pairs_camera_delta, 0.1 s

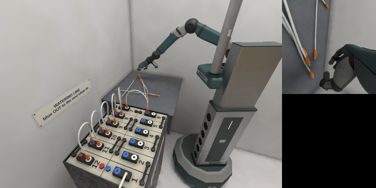R 11 -247 1362, -8 30 95, -97 20 -14, 14, tips 17 26 106, 17 68 108, 6 43 74. Base. Camera 1479, -1 -84 -54

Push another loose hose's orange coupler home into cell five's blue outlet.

position x=-20 y=-4 z=+54 rotation rx=+1.2 ry=+0.9 rz=+4.1 grip=-1 thumb thumb_x=+0 thumb_y=+0 thumb_z=+0 index index_x=+0 index_y=+0 index_z=+0 middle middle_x=+0 middle_y=+0 middle_z=+0 | base forward=+0 left=+0 turn_left=+0.0
